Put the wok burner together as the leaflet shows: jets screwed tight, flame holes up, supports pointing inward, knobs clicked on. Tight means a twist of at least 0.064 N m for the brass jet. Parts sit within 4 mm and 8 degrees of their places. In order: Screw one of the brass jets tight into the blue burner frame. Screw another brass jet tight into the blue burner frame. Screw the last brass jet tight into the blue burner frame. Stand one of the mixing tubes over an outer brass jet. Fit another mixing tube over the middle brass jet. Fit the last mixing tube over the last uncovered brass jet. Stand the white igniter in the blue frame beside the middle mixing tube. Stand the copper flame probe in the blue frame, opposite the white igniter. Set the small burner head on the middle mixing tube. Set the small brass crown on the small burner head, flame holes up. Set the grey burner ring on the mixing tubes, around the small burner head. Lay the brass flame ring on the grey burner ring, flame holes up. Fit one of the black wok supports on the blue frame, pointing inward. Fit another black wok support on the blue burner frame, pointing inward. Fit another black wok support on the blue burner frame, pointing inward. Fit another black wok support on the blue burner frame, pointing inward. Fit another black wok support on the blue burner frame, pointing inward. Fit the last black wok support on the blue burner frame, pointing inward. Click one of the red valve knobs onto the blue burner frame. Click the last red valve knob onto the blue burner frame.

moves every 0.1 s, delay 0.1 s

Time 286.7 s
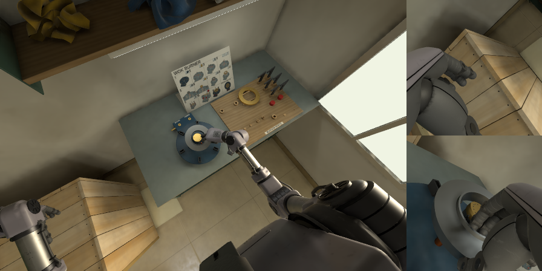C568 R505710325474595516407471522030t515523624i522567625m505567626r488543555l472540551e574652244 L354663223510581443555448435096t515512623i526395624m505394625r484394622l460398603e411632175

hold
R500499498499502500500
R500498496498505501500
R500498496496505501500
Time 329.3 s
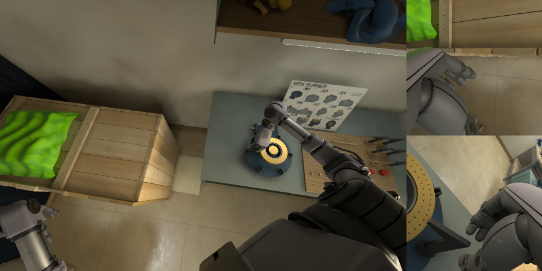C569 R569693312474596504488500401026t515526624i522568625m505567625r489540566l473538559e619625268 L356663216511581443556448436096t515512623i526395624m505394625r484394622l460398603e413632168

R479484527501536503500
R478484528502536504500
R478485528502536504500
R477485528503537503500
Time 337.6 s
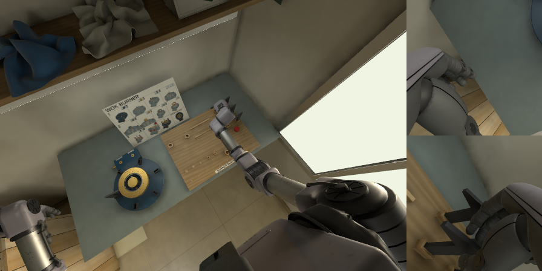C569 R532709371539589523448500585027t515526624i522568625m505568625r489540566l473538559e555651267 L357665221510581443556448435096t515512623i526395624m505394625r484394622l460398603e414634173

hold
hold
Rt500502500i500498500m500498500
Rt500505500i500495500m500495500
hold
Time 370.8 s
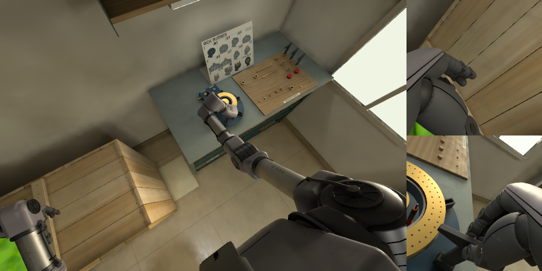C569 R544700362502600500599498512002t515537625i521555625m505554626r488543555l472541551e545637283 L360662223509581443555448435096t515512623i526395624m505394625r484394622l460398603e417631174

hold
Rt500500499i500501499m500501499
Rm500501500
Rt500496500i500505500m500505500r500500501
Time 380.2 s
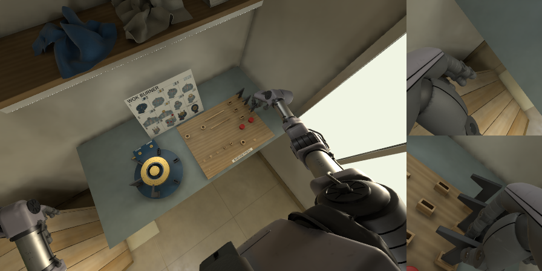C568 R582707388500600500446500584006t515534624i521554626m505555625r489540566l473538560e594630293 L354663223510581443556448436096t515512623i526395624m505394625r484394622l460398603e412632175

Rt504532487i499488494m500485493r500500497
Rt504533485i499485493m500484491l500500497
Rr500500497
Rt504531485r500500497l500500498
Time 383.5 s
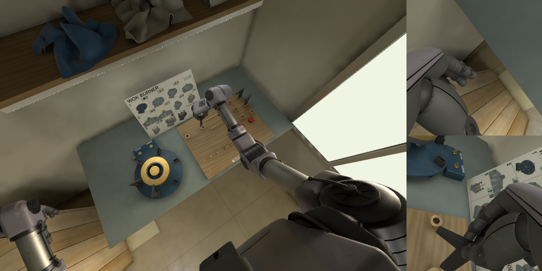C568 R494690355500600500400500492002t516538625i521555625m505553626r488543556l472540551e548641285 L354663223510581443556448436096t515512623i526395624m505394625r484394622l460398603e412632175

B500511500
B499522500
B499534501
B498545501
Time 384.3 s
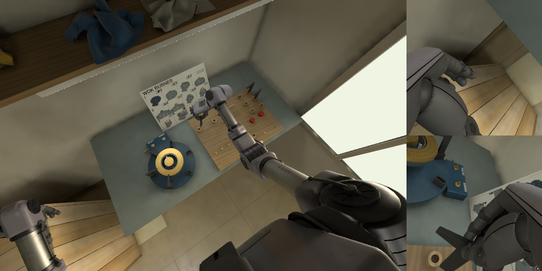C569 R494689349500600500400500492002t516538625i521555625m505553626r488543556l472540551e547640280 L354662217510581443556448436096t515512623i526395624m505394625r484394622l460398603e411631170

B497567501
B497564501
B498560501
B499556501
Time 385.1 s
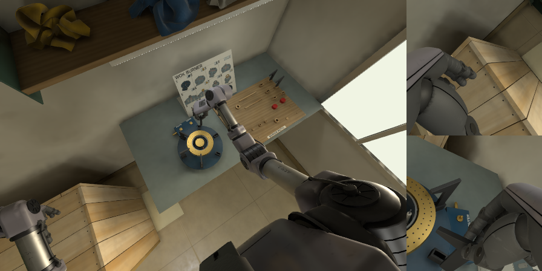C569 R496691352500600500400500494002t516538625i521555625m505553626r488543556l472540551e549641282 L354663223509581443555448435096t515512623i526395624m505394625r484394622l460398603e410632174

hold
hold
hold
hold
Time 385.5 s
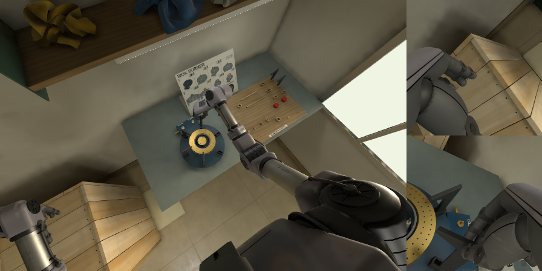C568 R495688354500600500400500492002t516538625i521555625m505553626r488543556l472540551e548638284 L355661222510581443556448435096t515512623i526395624m505394625r484394622l460398603e412629174

Rt504531485i499483492m500485491
hold
hold
R500500500499499500500
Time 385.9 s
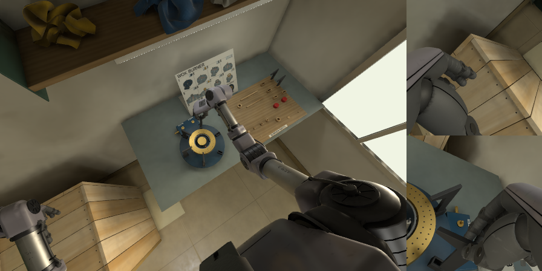C568 R495688354500600500400500492002t515538625i521555625m505554626r488543556l472540551e548638284 L355661222510581443556448435096t515512623i526395624m505394625r484394622l460398603e412629174

R500501501497496501500
R499503502494494501500
R499504503493492501500
R498504502493492501500
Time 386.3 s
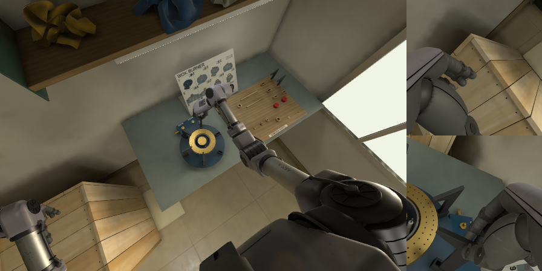C568 R495689354499600495401499487002t515538625i521555625m505554626r488543556l472540551e548636288 L355661222510581443556448435096t515512623i526395624m505394625r484394622l460398603e412629174

R499503502
R500502501
R501503500
R500504500
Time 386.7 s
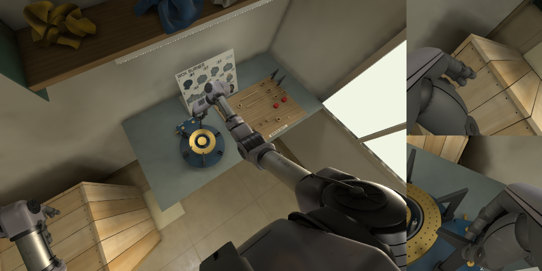C568 R494690354499599489402497480002t515538625i521555625m505554626r488543556l472540551e545632293 L355661222510581443556448435096t515512623i526395624m505394625r484394622l460398603e412629174

R500504500
R500504500
R500505500
R500505500
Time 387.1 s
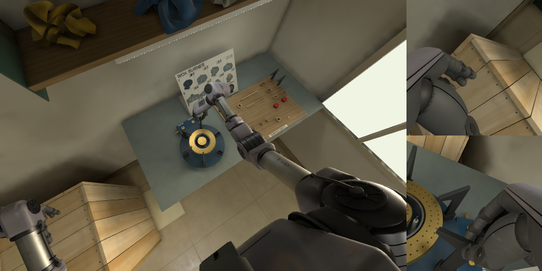C568 R495692354499599489402497480002t515538625i521555625m505554626r488543556l472540551e545632293 L355661222510581443556448435096t515512623i526395624m505394625r484394622l460398603e412629174

R500504500
R500504501
R500505500
R500505500
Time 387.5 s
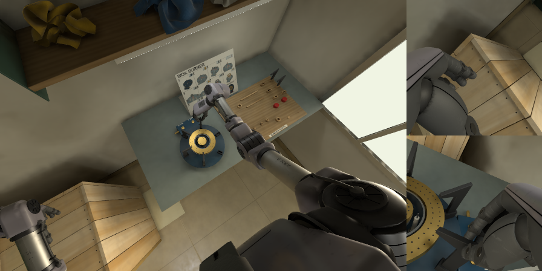C568 R495694354499599489402497480002t515538625i521555625m505554626r488543556l472540551e544632293 L355661222510581443556448435096t515512623i526395624m505394625r484394622l460398603e412629174

R500505500
R499504501
R499504500
R500504500
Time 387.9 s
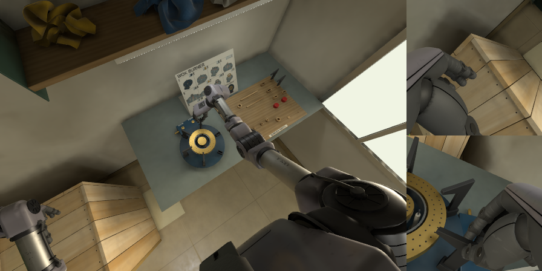C568 R494697354499599489402497480002t515538625i521555625m505554626r488543556l472540551e544631294 L355661222510581443556448435096t515512623i526395624m505394625r484394622l460398603e412629174

R500499500
R501499500
hold
hold
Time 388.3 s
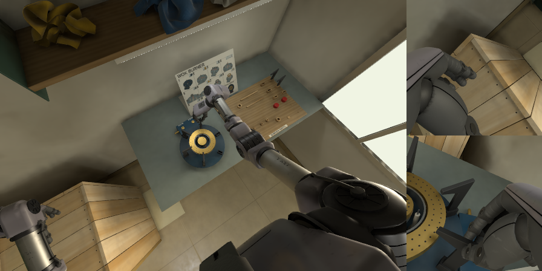C568 R494697354499599489402497480002t515538625i521555625m505554626r488543556l472540551e544631294 L355661222510581443556448435096t515512623i526395624m505394625r484394622l460398603e412629174

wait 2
Rt504529487i499484493m500486492
R500500500t502514495i499492497m500493497
Rt500499500i500501500m500499500
Rm500501500
Ri500501500
Rt500500499i500501500m500501500
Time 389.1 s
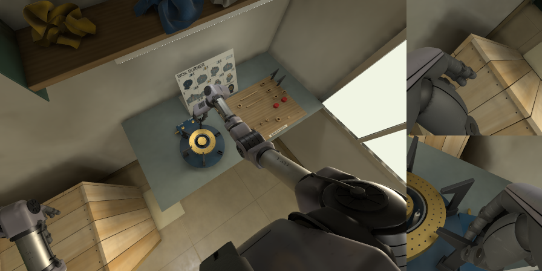C568 R494697354499599489402497480006t515535625i521557625m505555626r488543556l472540551e544631294 L355661222510581443556448435096t515512623i526395624m505394625r484394622l460398603e412629174

Ri500501500m500501500
Rt500496499i500505499m500506499r500500501l500500501
Rt500492500i501508500m500510499r500499505l500499504
Rt500493500
Rt500497500r500499505l500499504
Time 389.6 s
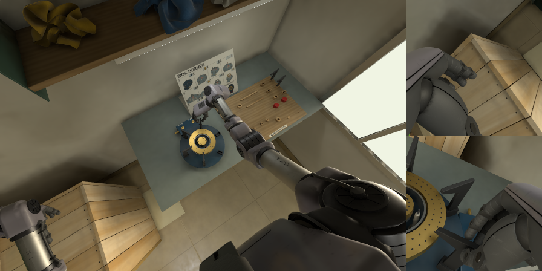C568 R494697354499599489402497480015t515532624i522562625m505561625r488542557l472540552e544631294 L355661222510581443556448435096t515512623i526395624m505394625r484394622l460398603e412629174

Ri500501500m500501500r500499505l500499504
Rr500499505l500499504
Rl500499503
Rr500499502l500499502
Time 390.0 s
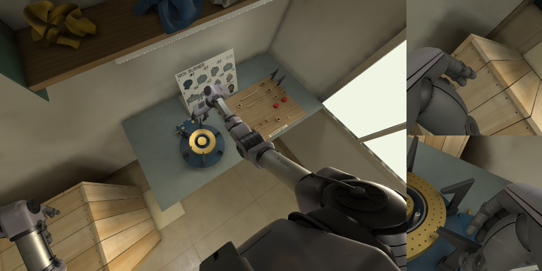C568 R494697354499599489402497480022t515528624i522565625m505565625r489541565l473538558e544631294 L355661222510581443556448435096t515512623i526395624m505394625r484394622l460398603e412629174

hold
R500499500
R500494500
R501486500t500499500i500501500m500501500
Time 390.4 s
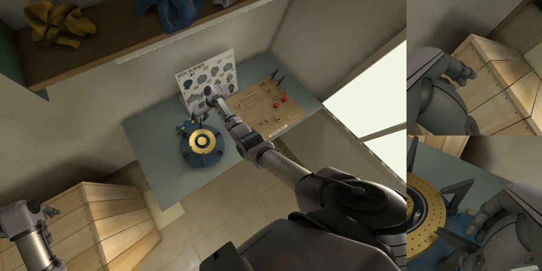C568 R494696354499599489402497480022t515528624i522565625m505565625r489540566l473537559e544631294 L355661222510581443556448435096t515512623i526395624m505394625r484394622l460398603e412629174

R510482506500505500500t500498500i500502500m500502500
R523483514501513500500
R538488522502522499500
R546494527502527499500
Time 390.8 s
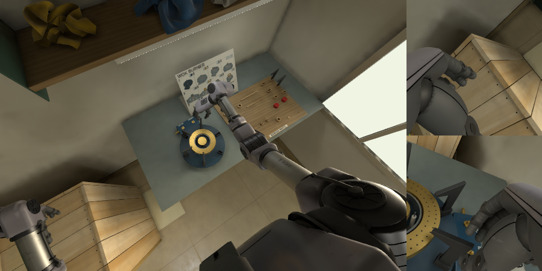C568 R499690357498600490401497489025t515527624i522567625m505567625r489540566l473537559e550634292 L355661222510581443556448435096t515512623i526395624m505394625r484394622l460398603e412629174

R551498530502530499500
R552499531503530499500
R551499530503530499500
R550499530502530499500
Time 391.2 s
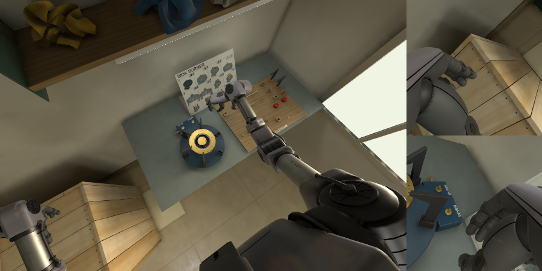C568 R522688371497600495406499535026t515526624i522567625m505567625r489540566l473537559e571636290 L355661222510582443556448435096t515512623i526395624m505394625r484394622l460398603e412629174

R551499531502530498500
R551499530502530497500
R549502529502529497500
R543506526502526497500
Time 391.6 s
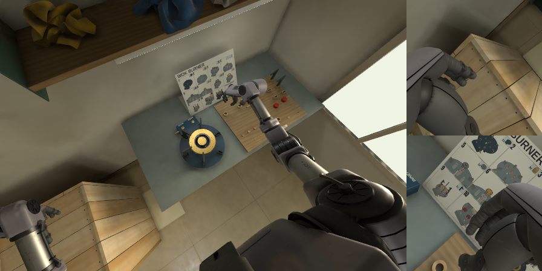C568 R540688382498600498426500567026t515526624i522567625m505567625r489540566l473537559e579634290 L355661222510582443556448435096t515512623i526395624m505394625r484394622l460398603e412629174

R529513518501518498500
R514521509501509499500
R504519502
R500510499
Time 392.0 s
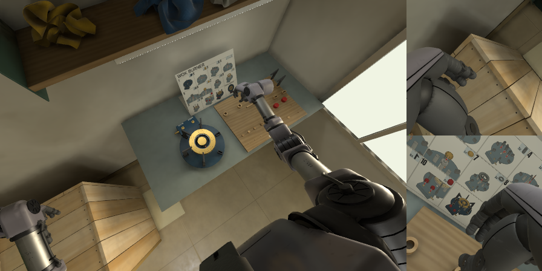C568 R553693390499600499447500585026t515526624i522567625m505567625r489540566l473537559e580633292 L355661222510581443556448435096t515512623i526395624m505394625r484394622l460398603e412629174

hold
hold
hold
B500497500
B500490500
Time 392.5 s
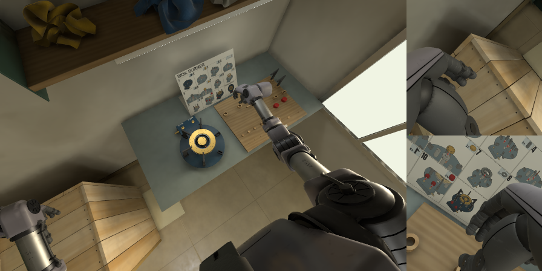C568 R553695390500600500447500585026t515526624i522567625m505567625r489540566l473537559e579633292 L355661222510581443556448435096t515512623i526395624m505394625r484394622l460398603e412629174

B500480500
B500470500
B500461500
B500452500
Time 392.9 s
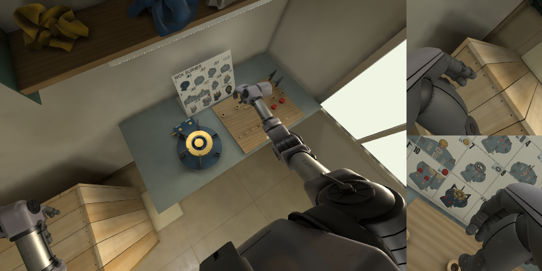C569 R559697388500600500448500585026t515526624i522567625m505567625r489540566l473537559e586635291 L359662223509581443555448435096t515512623i526395624m505394625r484394622l460398603e418631175

B500444500
B500438500
B500433500
B500430500
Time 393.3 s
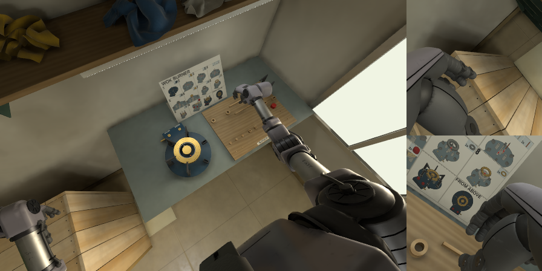C569 R558698389500600500448500585026t515526624i522567625m505567625r489540566l473537559e583636290 L357664224509581443555448435096t515512623i526395624m505394625r484394622l460398603e413632175

B500429500
B500431500
R498501499 B500430500
B500434500
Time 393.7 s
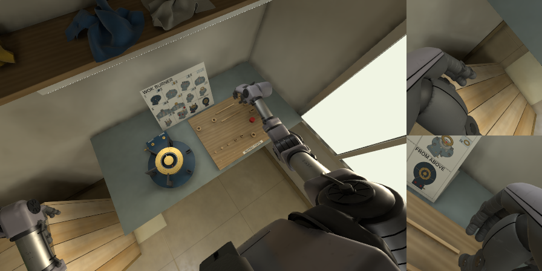C569 R559699388500600500447500585026t515526624i522567625m505567625r489540566l473537559e585637289 L360664221510581443556448435096t515512623i526395624m505394625r484394622l460398603e418633172

B500437500
B500443500
B500450500
B500459500
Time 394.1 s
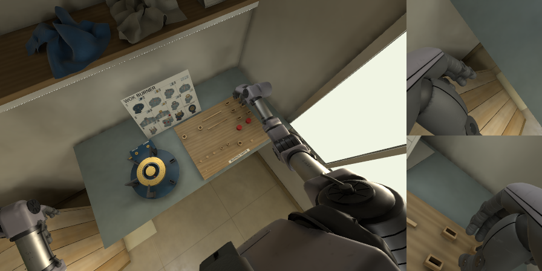C569 R557696390500600500447500585026t515526624i522567625m505567625r489540566l473537559e583634291 L358661223510582443556448435096t515512623i526395624m505394625r484394622l460398603e415630174

B500468500
B500477500
B500487500
hold
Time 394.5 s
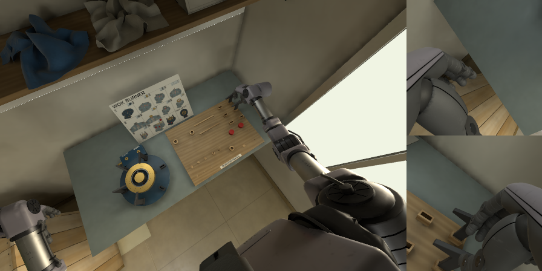C569 R551697387500600500447500585026t515526624i522567625m505567625r489540566l473537559e577635289 L352663220510581443556448435096t515512623i526395624m505394625r484394622l460398603e409631171

hold
hold
hold
hold
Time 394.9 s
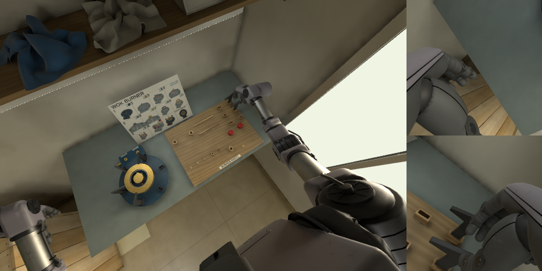C569 R555697386500600500447500585026t515526624i522567625m505567625r489540566l473537559e581635288 L356663219510581443555448435096t515512623i526395624m505394625r484394622l460398603e413631171

R500508501
R501516501
R501521501
R501520500
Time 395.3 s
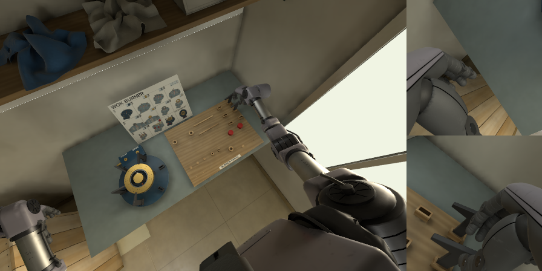C569 R556702387500600500447500585026t515526624i522567625m505567625r489540566l473537559e578635289 L356663219510581443555448435096t515512623i526395624m505394625r484394622l460398603e413631171

R500515500
R500509500
R500504501
hold
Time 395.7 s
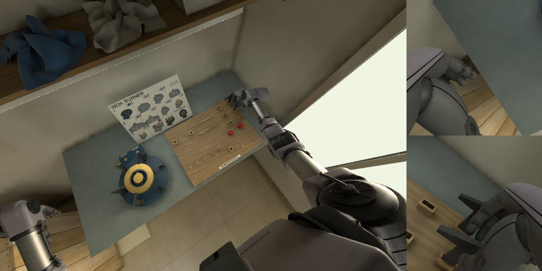C569 R555707387500600500447500585026t515526624i522567625m505567625r489540566l473537559e576634290 L356663219510581443555448435096t515512623i526395624m505394625r484394622l460398603e413631171

hold
Rt500501500i500498500m500498500
Rt500504500i500495500m500495500
Rm500495500
Rt500504500i500495500m500495500
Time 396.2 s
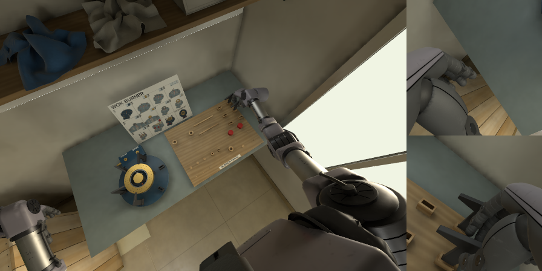C569 R555707387500600500447500585021t515529624i522564625m505564625r489540566l473537559e576634290 L356663219510581443555448435096t515512623i526395624m505394625r484394622l460398603e413631171

Rt500503500i500495500m500495500
Rt500503500i500495500m500495500
Rt500503500i500495500m500495500
Rt500503500i499495500m500495500
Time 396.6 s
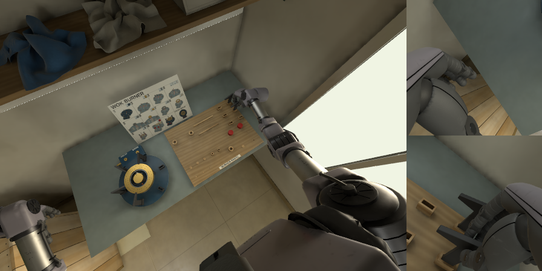C569 R555707387500600500447500585010t515533624i521558625m505557625r489540566l473537559e576634290 L356663219510581443555448435096t515512623i526395624m505394625r484394622l460398603e413631171

Rt500503500i499495500m500495500
Rt500504501i499494500m500495500
Rt500506498i500497498m500497498r500500499
Rt502518493i499492496m500493495r500500497l500501498
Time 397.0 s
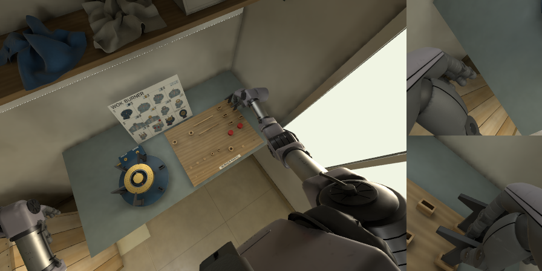C569 R555707387500600500447500585005t515534625i521553626m505554626r489540566l473537559e576634290 L356663219510581443555448435096t515512623i526395624m505394625r484394622l460398603e413631171

Rt503528487i499487493m500488492l500500497
Rt504529486i499485493m500487492r500500497
Ri499484493m500486492r500500497l500500498
Rr500500497l500500498
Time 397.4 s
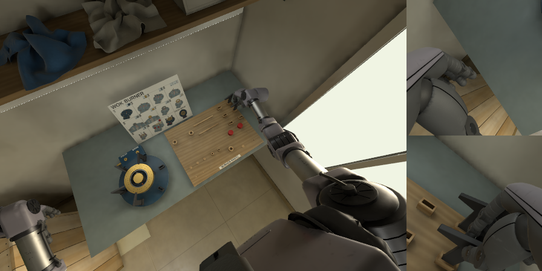C569 R555707387500600500447500585002t515537623i521554625m505554625r489540563l473537557e576634290 L356663219510581443555448435096t515512623i526395624m505394625r484394622l460398603e413631171

R500499500r500500497l500500498
Rr500501497l500500498
hold
R500498500t503528488r500501498l500501498
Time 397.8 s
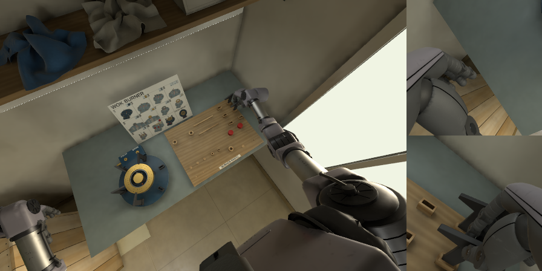C569 R555707387500600500447500585002t515537623i521554625m505554625r489540559l473538554e576634290 L356663219510581443555448435096t515512623i526395624m505394625r484394622l460398603e413631171

R500493500
R500486500500501500500m500486493r500501498l500501498
R497476495500506500500
R492471488500512500500
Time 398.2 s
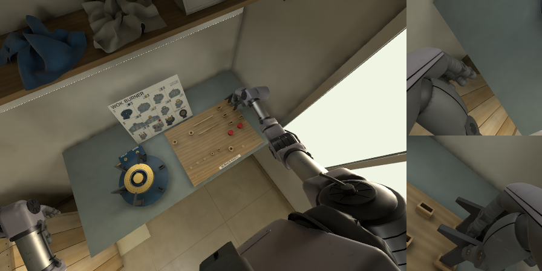C569 R555703387500600500448500586002t515537624i521554625m505554625r488542557l473539552e577635289 L356663219510581443555448435096t515512623i526395624m505394625r484394622l460398603e413631171

R484476475499523500500t504528487r500501499l500501499
R478486466499532500500
R473490460500537500500
R474491462500537500500
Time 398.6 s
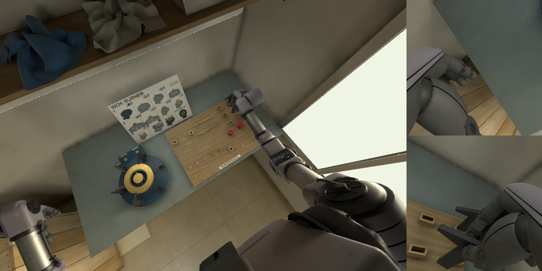C569 R548694375500600500482500598002t515537624i521554625m505554625r488543555l472540551e579642276 L356663219510581443555448435096t515512623i526395624m505394625r484394622l460398603e413631171

R476491465500536500500
R479493468500532499500
R482494474500526499500
R487495482500519500500
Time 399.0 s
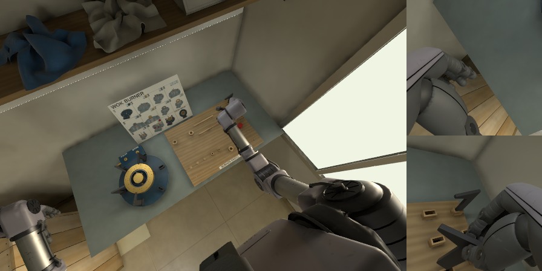C569 R539691361500600501531499595002t515537624i521554625m505554625r488543555l472540551e564649262 L356662219510581443555448435096t515512623i526395624m505394625r484394622l460398603e413631171

R492497490499510500500
hold
hold
hold
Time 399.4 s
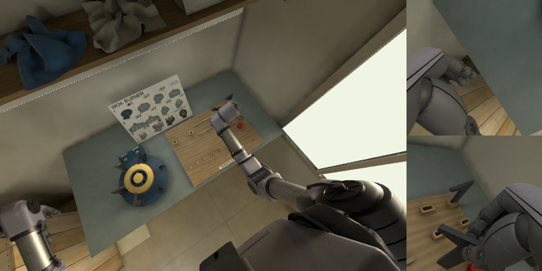C569 R537690357500600500543500590002t515537624i521554625m505554625r488543555l472540551e557650259 L356663219510581443555448435096t515512623i526395624m505394625r484394622l460398603e413631171

hold
hold
B500502500
B498507500
B496515500
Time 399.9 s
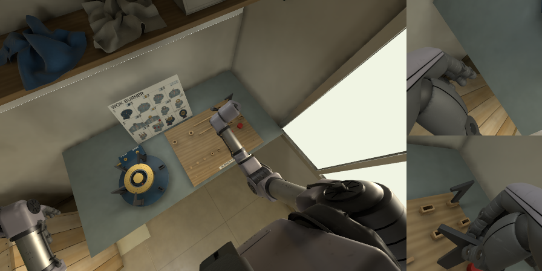C569 R537690357500600500543500590002t515537624i521554625m505554625r488543555l472540551e557650259 L356663219510581443555448435096t515512623i526395624m505394625r484394622l460398603e413631171

B494523500
B492530500
B490537500
B488544500
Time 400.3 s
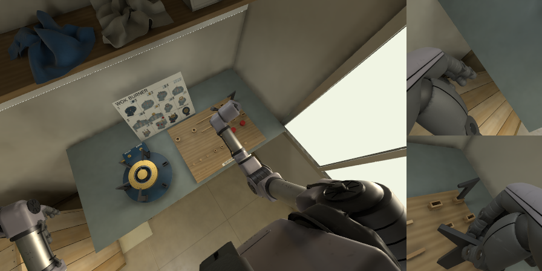C569 R534690356500600500543500590002t515537624i521554625m505554625r488543555l472540551e553650256 L353663219510581443555448435096t515512623i526395624m505394625r484394622l460398603e409632168

B487551500
B485556499
B484561499
B483563500
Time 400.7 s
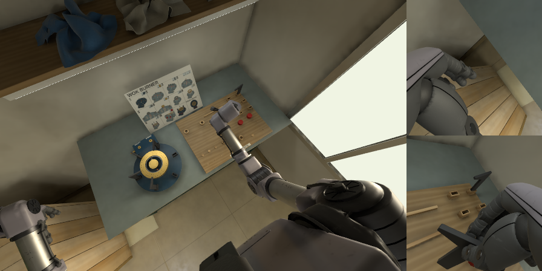C569 R532696356500600500542500591002t515537624i521554625m505554625r488543555l472540551e550656255 L351668218510581443556448435096t515512623i526395624m505394625r484394622l460398603e406637167

B482567500
B481570500
B481572499
B481571499
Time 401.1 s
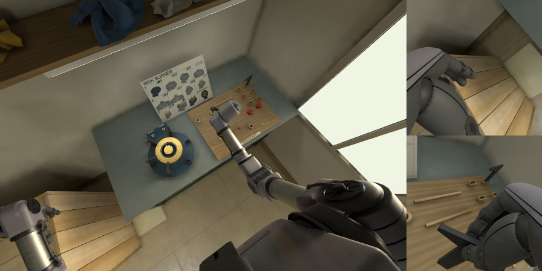C568 R534689357500600500542500591002t515537624i521554625m505554625r488543555l472540551e555649259 L354662218510581443556448435096t515512623i526395624m505394625r484394622l460398603e411631170

B481572499
B481571500
B482568500
B483565500
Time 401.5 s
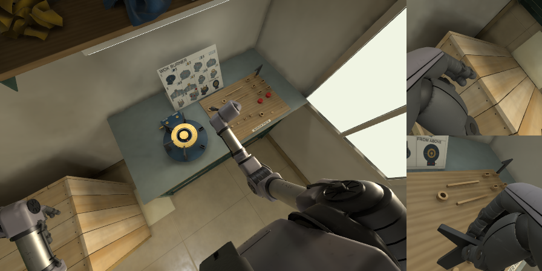C568 R534696356500600500543500590002t515537624i521554625m505554625r488543555l472540551e554656259 L352668220509581443555448435096t515512623i526395624m505394625r484394622l460398603e409637171

B484560500
B485555500
B486552499
B488546500
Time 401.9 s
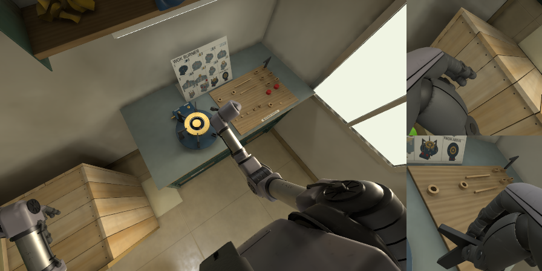C568 R535690357500600500543500590002t515537624i521554625m505554625r488543555l472540551e555650259 L353663220509581443555448435096t515512623i526395624m505394625r484394622l460398603e410632171

B490539500
B491531500
B493525499
B495518500
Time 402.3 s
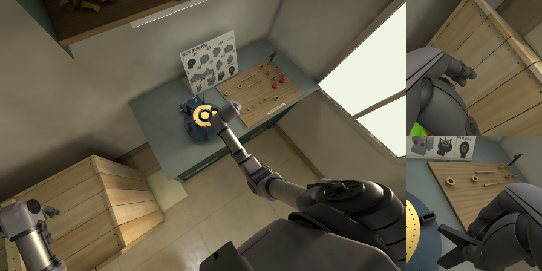C568 R533689358500600500544500590002t515537624i521554625m505554625r488543555l472540551e553649260 L351661223509581443554448434096t515512623i526395624m505394625r484394622l460398603e407630174

B498510500
hold
hold
hold
